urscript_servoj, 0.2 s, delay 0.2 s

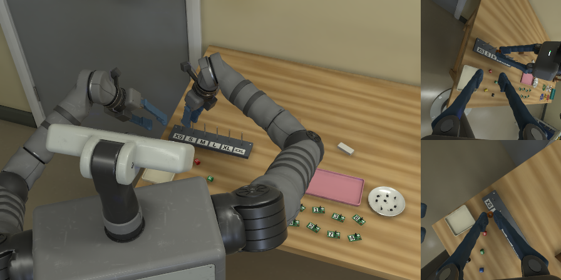R joints 55 37 -52 83 -144 97 -31, 650 -217 108, 23 26 -94, 59 -81 -8, 14. L joints 58 9 -53 81 -142 91 11, 602 -110 177, 13 -59 -80, -32 -79 53, 38. Camera -547 -40 1375, 65 -13 -75, -22 -98 -2
servoj([0.9668, 0.6443, -0.9038, 1.4411, -2.5060, 1.6954, -0.5427]) # right
rq_move(226) # right
servoj([1.0053, 0.1643, -0.9171, 1.4113, -2.4716, 1.5965, 0.1850]) # left
rq_move(176) # left

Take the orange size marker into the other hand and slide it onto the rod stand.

servoj([1.1005, 0.5552, -1.0634, 1.2741, -2.5400, 1.7425, -0.6222]) # right
rq_move(235) # right
servoj([1.0057, 0.1639, -0.9170, 1.4103, -2.4698, 1.5973, 0.1837]) # left
